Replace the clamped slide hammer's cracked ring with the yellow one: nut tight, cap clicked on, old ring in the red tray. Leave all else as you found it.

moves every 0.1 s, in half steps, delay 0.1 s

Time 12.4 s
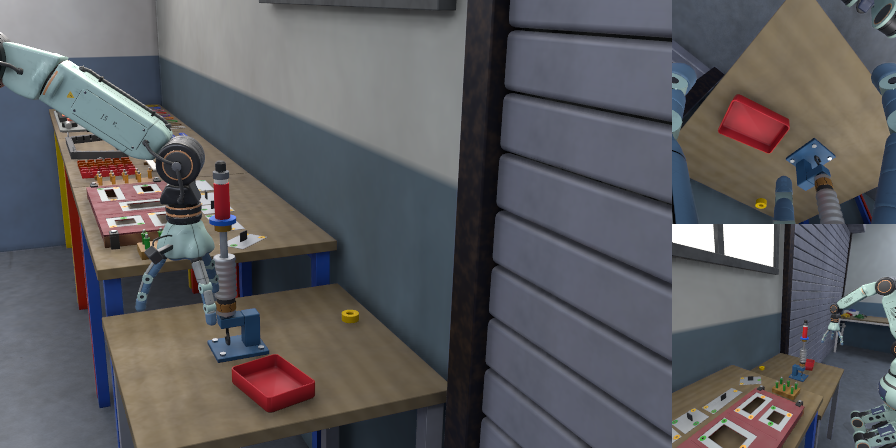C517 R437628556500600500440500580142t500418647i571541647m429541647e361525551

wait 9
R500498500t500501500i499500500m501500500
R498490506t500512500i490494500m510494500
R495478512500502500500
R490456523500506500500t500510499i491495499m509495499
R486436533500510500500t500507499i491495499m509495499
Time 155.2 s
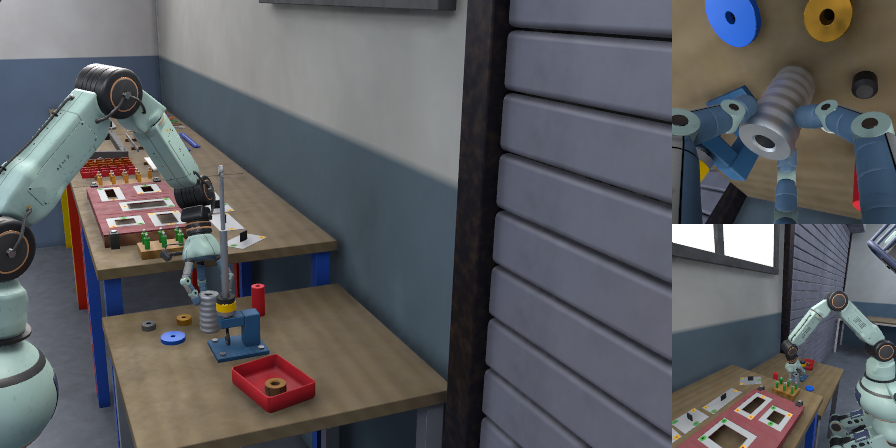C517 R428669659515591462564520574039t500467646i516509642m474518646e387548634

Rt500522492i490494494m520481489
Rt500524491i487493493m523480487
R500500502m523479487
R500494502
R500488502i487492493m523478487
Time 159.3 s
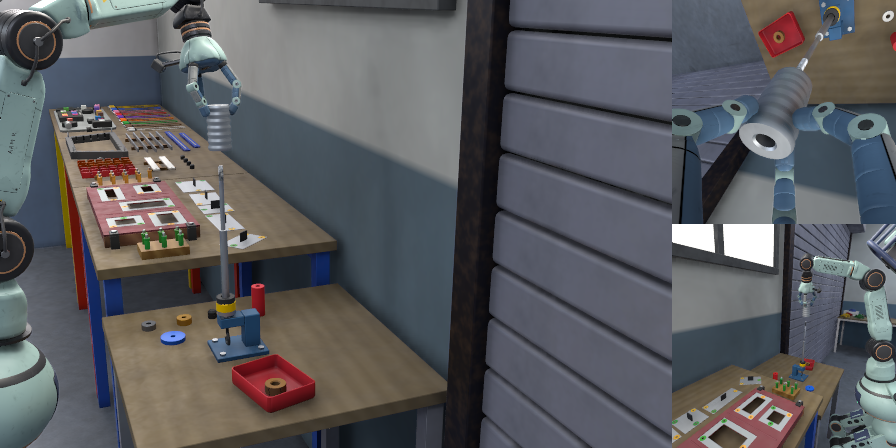C517 R440558632524592468542520588038t500468647i513509642m472517647e363520595

R498508500
hold
R498494500
Ri495496497m523473483
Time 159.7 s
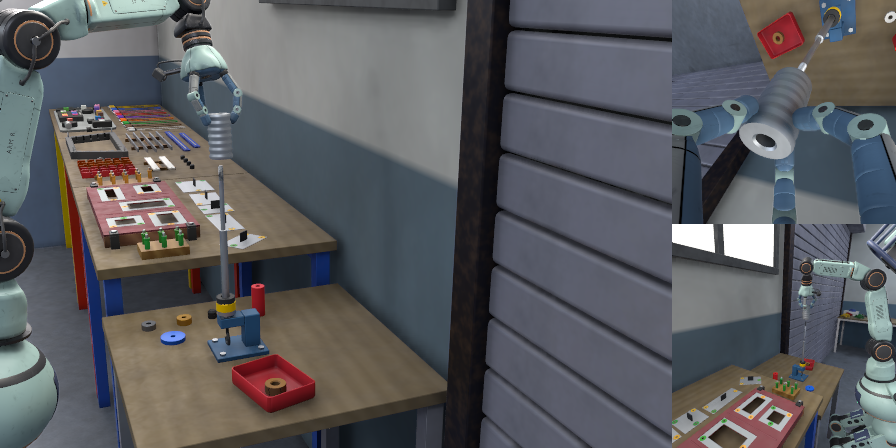C517 R440561632524591468542520588038t500468647i513509642m472517647e362520595

R498496500
R498500498502500502500
R498506498506500502500
R498512496506500502500
R498520496506500502500
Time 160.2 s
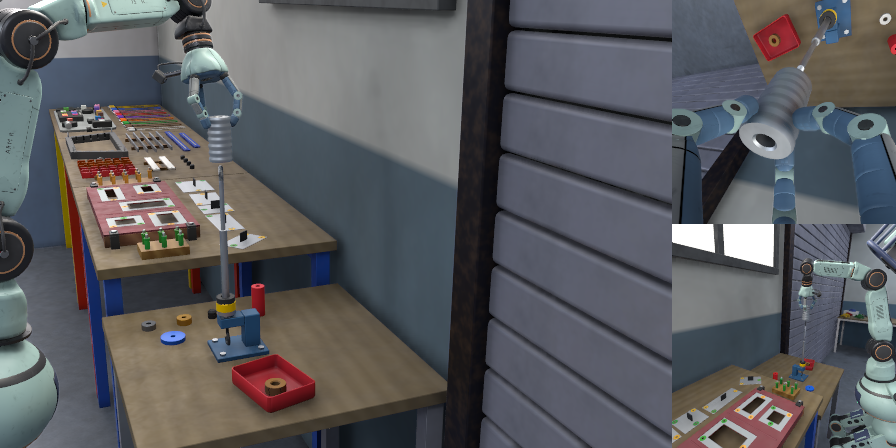C517 R440563632523593470542518589038t500468647i513509642m472517647e362520594

R498528498
R498540500
R498560500t499523491i496496498
R498582500
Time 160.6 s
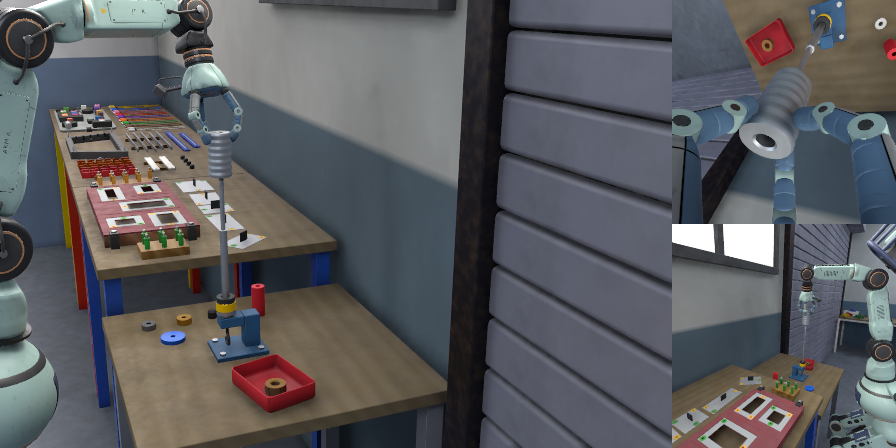C517 R440572631522594472542517589038t500468647i513509642m472517647e361519593

R498592500
R498590500
R498570500
R498550500
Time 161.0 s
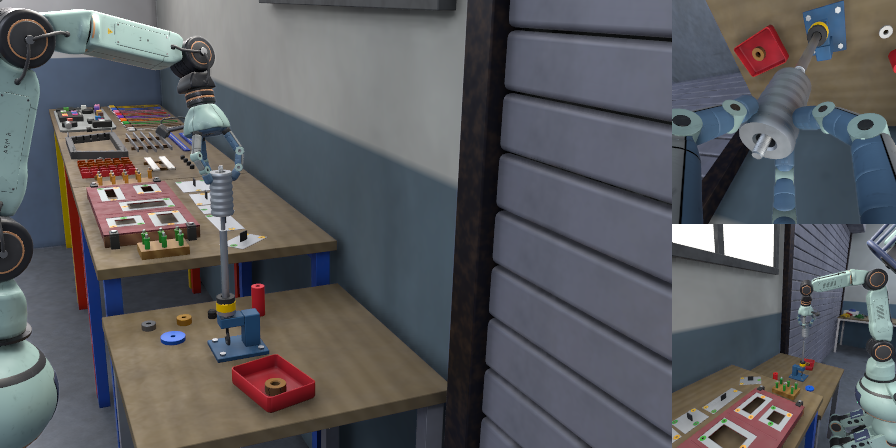C517 R440593631522594472542517589038t500468647i514509642m472517647e361519593

R498534500
R498530500498498500500
R498540500494498498500
R498556502490500493500
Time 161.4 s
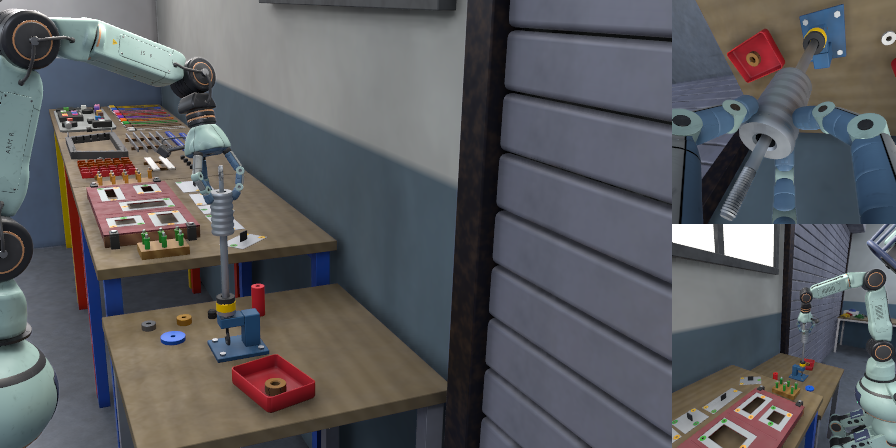C517 R440602631522593472541517589038t500468647i514509642m472517647e363520595

R498576500490500493500
R496592500492500496500
R496596500
R496592500t499523491i496496498m524475484
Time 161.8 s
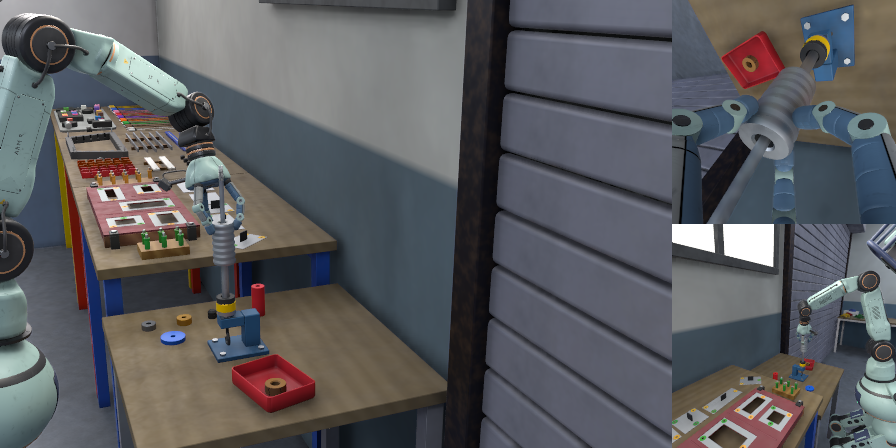C517 R440620631525591466542521588038t500468647i514508642m472516647e367522599

R496568500
R496546500t499524490i496497498
R496526500t499523491m524474483
R498522498t499517494i497498499m522483489
